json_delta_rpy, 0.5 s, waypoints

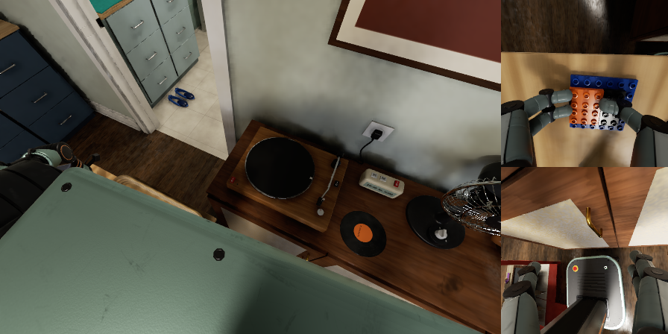R 170 -175 726, 48 34 -81, 0 -92 -39, 126, tips 0 -75 146, 12 74 147, -12 74 147. L 197 704 857, -1 2 -100, -12 -99 -2, 34, tips 0 27 130, 12 -23 130, -12 -23 131. Base. Camera 110 26 1630, 44 17 -88, 37 -93 0

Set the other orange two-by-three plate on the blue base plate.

{"right": {"position": {"x": -0.1, "y": -0.1, "z": -0.2}, "index": {"index_x": 0.0, "index_y": -0.1, "index_z": 0.0}, "middle": {"middle_x": 0.0, "middle_y": -0.1, "middle_z": 0.0}}, "left": {"position": {"x": -0.3, "y": 0.2, "z": -6.8}, "rotation": {"roll": -3.5, "pitch": 0.5, "yaw": -0.1}, "grip": 0.15, "thumb": {"thumb_x": 0.0, "thumb_y": -7.2, "thumb_z": -2.7}, "index": {"index_x": 0.0, "index_y": 5.6, "index_z": -2.2}, "middle": {"middle_x": 0.0, "middle_y": 5.6, "middle_z": -1.9}}, "base": {"forward": 0.1, "left": 0.0, "turn_left": 0.0}}
